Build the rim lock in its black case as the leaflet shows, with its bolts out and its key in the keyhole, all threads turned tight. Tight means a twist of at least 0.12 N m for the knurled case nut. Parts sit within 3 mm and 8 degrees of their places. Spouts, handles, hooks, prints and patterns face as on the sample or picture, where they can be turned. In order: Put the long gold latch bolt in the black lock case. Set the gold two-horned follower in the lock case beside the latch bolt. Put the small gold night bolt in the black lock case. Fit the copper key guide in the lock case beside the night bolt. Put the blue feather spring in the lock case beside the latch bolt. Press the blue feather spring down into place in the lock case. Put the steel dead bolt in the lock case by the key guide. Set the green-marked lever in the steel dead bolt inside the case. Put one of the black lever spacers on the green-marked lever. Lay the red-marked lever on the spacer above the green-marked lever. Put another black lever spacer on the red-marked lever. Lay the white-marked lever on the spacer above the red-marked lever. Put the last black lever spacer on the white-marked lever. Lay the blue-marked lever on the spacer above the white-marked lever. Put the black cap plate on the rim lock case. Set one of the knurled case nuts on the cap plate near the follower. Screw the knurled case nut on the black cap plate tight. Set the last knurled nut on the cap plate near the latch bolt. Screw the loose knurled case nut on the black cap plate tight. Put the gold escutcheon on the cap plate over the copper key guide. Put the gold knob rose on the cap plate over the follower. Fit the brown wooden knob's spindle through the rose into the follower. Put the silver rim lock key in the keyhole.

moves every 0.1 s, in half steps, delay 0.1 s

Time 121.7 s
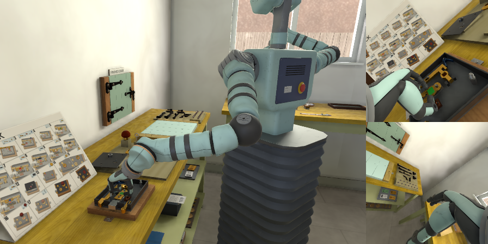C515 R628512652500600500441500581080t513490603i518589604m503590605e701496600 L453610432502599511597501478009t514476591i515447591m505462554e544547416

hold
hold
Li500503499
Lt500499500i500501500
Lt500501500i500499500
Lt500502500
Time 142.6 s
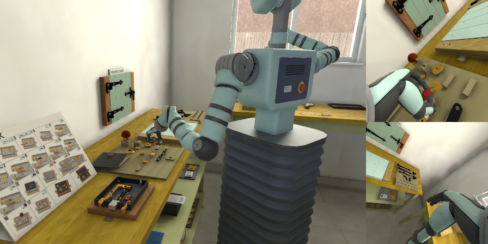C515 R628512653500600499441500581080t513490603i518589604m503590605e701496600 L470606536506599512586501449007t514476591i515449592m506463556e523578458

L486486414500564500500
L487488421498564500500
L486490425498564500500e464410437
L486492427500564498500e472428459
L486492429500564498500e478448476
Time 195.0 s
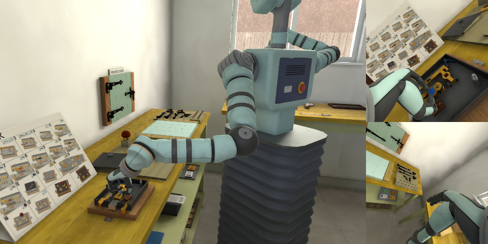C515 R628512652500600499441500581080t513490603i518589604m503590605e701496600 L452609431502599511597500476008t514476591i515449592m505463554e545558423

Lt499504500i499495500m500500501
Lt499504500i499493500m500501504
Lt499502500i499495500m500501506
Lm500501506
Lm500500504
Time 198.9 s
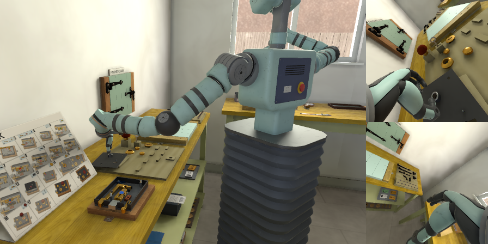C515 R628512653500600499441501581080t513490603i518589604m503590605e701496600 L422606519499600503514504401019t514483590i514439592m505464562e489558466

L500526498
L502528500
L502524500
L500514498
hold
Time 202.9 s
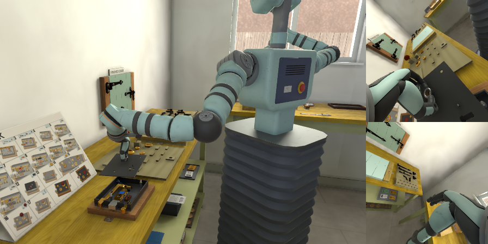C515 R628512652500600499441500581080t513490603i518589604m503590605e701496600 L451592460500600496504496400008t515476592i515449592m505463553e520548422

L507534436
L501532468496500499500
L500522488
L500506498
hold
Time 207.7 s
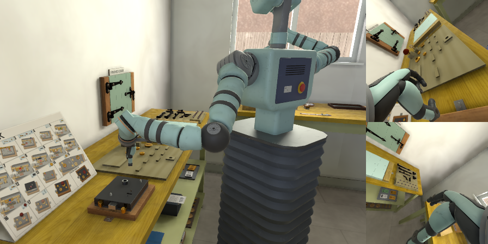C515 R628512652500600499441500581080t513490603i518589604m503590605e701496600 L454600474496600493521494402020t514483590i514438592m505463562e525557427

L502498600506470499500e494536537
L502498600508470499500e494542546
L502500600508470499500e492540549
L503504600506472501500e491540555
L503506600506472501500e493542564
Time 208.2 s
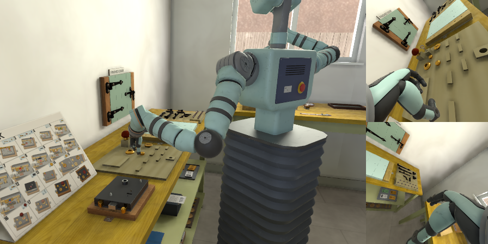C515 R628512652500600499441500581080t513490603i518589604m503590605e701496600 L455600501499600498547499412020t514483590i514438592m505463562e522566437

L502508598506474501500e494542572
L502512594506478501500e497540577
L502518585504482501500
L502524571504486501500
L501526545504492501500
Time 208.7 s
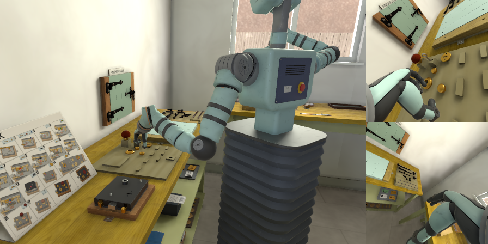C515 R628512653500600499441500581080t513490603i518589604m503590605e701496600 L455604527498600502565502424020t514483590i514438592m505463562e521576457

L501522518502496500500
L501512504
hold
hold
hold
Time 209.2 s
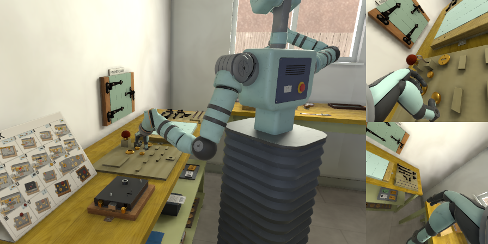C515 R628512652500600499441500581080t513490603i518589604m503590605e701496600 L456609532498600503567503426020t514483590i514438592m505463562e522579462

hold
hold
L499500496
hold
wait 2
L500512498
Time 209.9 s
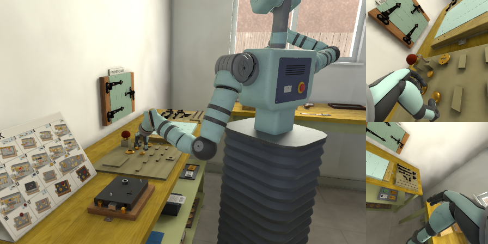C515 R628512653500600499441500581080t513490603i518589604m503590605e701496600 L455609532498600503567503426020t514483590i514438592m505463562e522579462

L500526498
L500530498
L500526498
L500514498
hold
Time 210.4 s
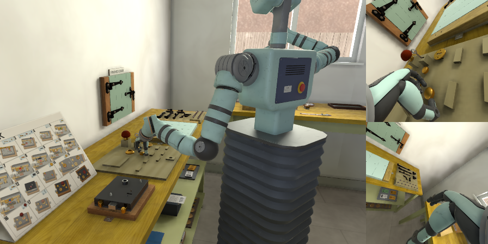C515 R628512653500600499441500581080t513490603i518589604m503590605e701496600 L456615532498600503567503426020t514483590i514438592m505463562e524579462

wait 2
Lt501495500i500505500
hold
Li500505500
Li500505500
Li501505500
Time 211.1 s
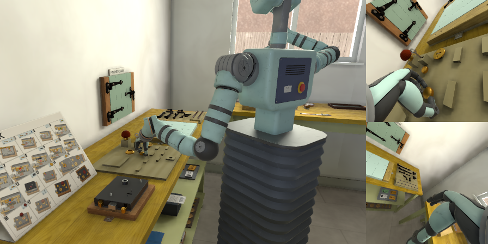C515 R628512653500600499441500581080t513490603i518589604m503590605e701496600 L456616532498600503567503426014t514479590i514443592m505463562e524580462

Lt500498500i501505500
Lt499500500i500501499
Lt500499499i500502498m500500499
Lt500497498i500504497m500500497
Li501504498
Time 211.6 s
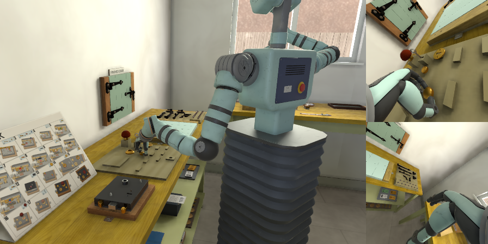C515 R628512653500600499441500581080t513490603i518589604m503590605e701496600 L456616532498600503567503426012t514479590i515446591m505463562e524579462

Lt501496499i501505499m500500497
Lm500500497
hold
Lm500500497
hold
L498494500
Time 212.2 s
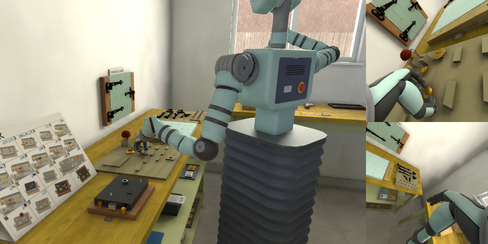C515 R628512653500600499441500581080t513490603i518589604m503590605e701496600 L456616532498600503567503426010t515477591i515446592m505463557e524579462

L498486498t500497498m500500498
L502472490
L504456478
L505448456500498500500m500499498
L508450428500496500500e517486448
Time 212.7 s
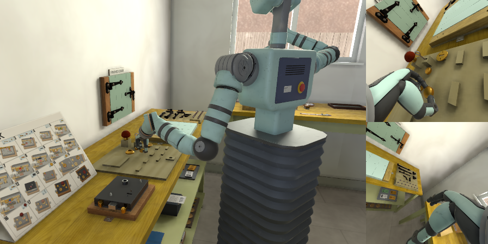C515 R628512653500600499441501581080t513490603i518589604m503590605e701496600 L456612530498600503567503426010t515477591i515446592m505463554e523579460

L511456409500494500500
L513466401500494500500
L513474397500494500500
L514482395500494500500e545468435
L514486395498494500500e550468442
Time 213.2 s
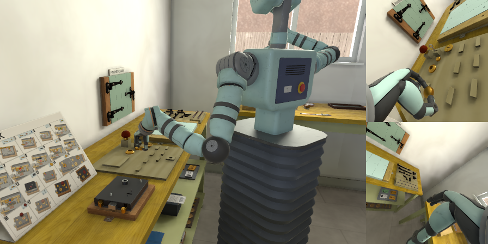C515 R628512652500600499441500581080t513490603i518589604m503590605e701496600 L459600505497600503571504430010t515477590i515446592m505462553e531572442

L514490395498492498500e550466445
L513492397500492498500e551464452
L513496397500494500500e552464458
L514500395500494500500e551466464
L514504395500494500500e545470471
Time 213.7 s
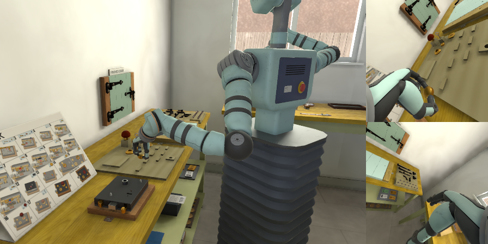C515 R628512652500600499441500581080t513490603i518589604m503590605e701496600 L463597476498600503575504434010t515477590i515446592m505462553e545563428

L513506401498494500500e540474478
L511512411498496500500e531480485
L508518430
L503522460500498500500
L501516484
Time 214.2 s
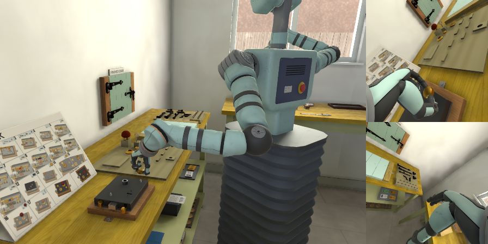C515 R628512652500600499441500581080t513490603i518589604m503590605e701496600 L466601451497600503578504437010t515477590i515446592m505462553e555556422

L501508496
L500500502498500500500
L498498502
hold
L500500500500500498500
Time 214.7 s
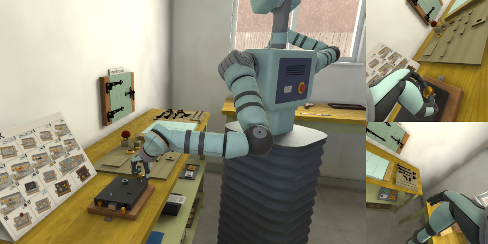C515 R628512652500600499441500581080t513490603i518589604m503590605e701496600 L466603449497600502578504438010t515477590i515446592m505462553e555557423

L500500500501500496500
L498504500
L498510502
L500510502
hold
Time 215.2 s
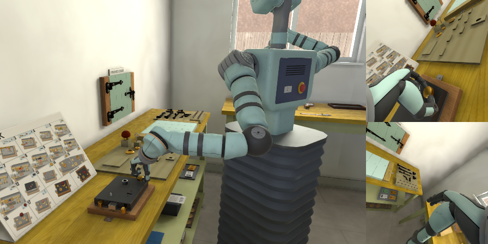C515 R628512652500600500441500581080t513490603i518589604m503590605e701496600 L466605449499600503578502438010t515477590i515446592m505462553e555557423

hold
L498498500
hold
Lt500499499i500503499
Lt499500500i500501500
Lt500501500i500499500
Lt500502500i500498500
Lt500503500i500497500
Lt500503500i500497499
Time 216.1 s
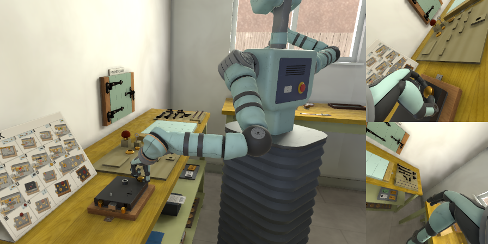C515 R628512652500600499441500581080t513490603i518589604m503590605e701496600 L466606449499600503578502438012t515478591i515444592m505462553e555558423

Lt499503500i499497500
Lt499501500m500501504
Li499499500m500502506
Lm500501507
Lm500500505
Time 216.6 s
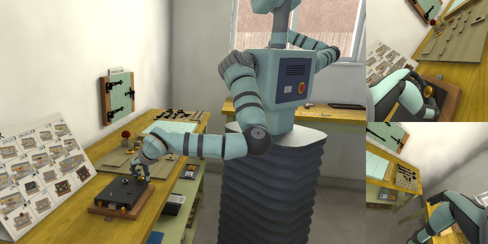C515 R628512652500600500441500581080t513490603i518589604m503590605e701496600 L466606449499600503578502438017t514481590i514441592m505463554e555558423

Lm500500504
hold
Lm500500502
hold
L500498502
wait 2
L489502490500500502500
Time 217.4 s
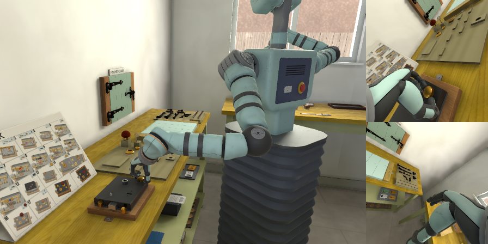C515 R628512652500600499441500581080t513490603i518589604m503590605e701496600 L466606449499600503578502438016t514481590i514441592m505464562e555558423

L485504479
L504502474500500502500
L522500477
L515498494
L500498512
